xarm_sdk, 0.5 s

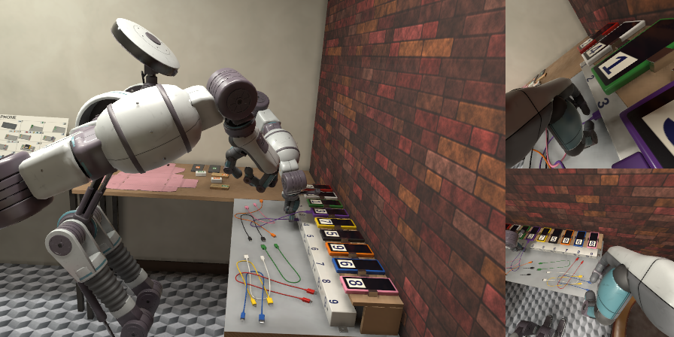R 453 -488 416, -34 50 -80, 90 -7 -42, 9, tips 24 37 133, 26 79 135, 8 54 93. L 681 202 24, -2 4 -100, -1 -100 -4, 5, tips 25 -40 133, 26 -78 135, 8 -54 89. Base. Camera 435 -1366 707, 4 96 -28, 100 -2 6
right.set_servo_cartesian([452.8, -488.2, 416.4, -152.1, -25.1, 72.9])
right.set_gripper_position(66)
right.move_thumb(24.1, 37.3, 133.1)
right.move_index(26.0, 79.5, 135.2)
right.move_middle(8.4, 54.2, 93.0)
left.set_servo_cartesian([680.5, 202.3, 24.2, -177.7, 1.3, -0.6])
left.set_gripper_position(35)
left.move_thumb(24.7, -40.2, 133.1)
left.move_index(26.3, -77.5, 135.1)
left.move_middle(8.5, -53.6, 89.2)
base.move(0.0, 0.0, 0.0)

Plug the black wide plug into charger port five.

right.set_servo_cartesian([452.3, -488.0, 416.9, -152.1, -25.1, 72.9])
right.set_gripper_position(67)
right.move_thumb(24.2, 37.0, 133.3)
right.move_index(25.6, 79.6, 135.3)
right.move_middle(8.3, 54.0, 93.3)
left.set_servo_cartesian([646.1, 202.2, 70.9, -177.8, 1.5, -0.9])
left.set_gripper_position(23)
left.move_thumb(24.3, -41.0, 133.2)
left.move_index(26.7, -76.1, 135.6)
left.move_middle(8.5, -54.0, 93.5)
base.move(-0.2, 0.1, 0.0)
